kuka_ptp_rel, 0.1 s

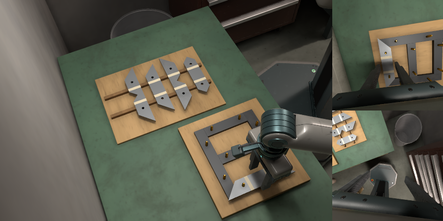R joints 108 20 -73 128 -62 97 -67, 360 -35 293, 0 0 -100, 0 -100 0, 128. L joints 118 111 -113 113 -99 96 32, 303 669 61, 0 2 -100, 48 -88 -1, 54. Torso joints 644. Base. Camera 448 1058 998, 12 -52 -84, -99 -12 -7

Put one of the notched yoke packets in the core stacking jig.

L: PTP_REL {A1 0.63, A2 -1.24, A3 -0.68, A4 0.93, A5 0.51, A6 0.01, A7 -1.43}
